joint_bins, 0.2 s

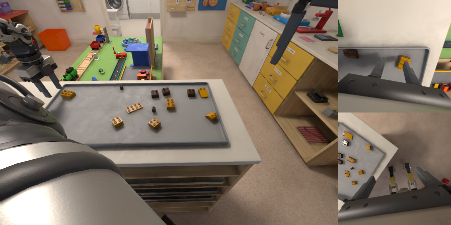R joints 125 10 -95 80 -56 98 -109, 404 8 317, 0 0 -100, 0 -100 0, 110. L joints 27 112 -71 67 -52 63 -112, 167 717 64, 0 0 -100, 88 47 0, 47. Torso joints 355. Base. Head 40 46. Camera 102 52 429, 53 45 -72, 64 -76 0

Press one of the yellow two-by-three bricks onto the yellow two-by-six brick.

128 128 128 128 128 128 128 255 120 112 148 115 115 134 134 110 128 128 128 128 128 128
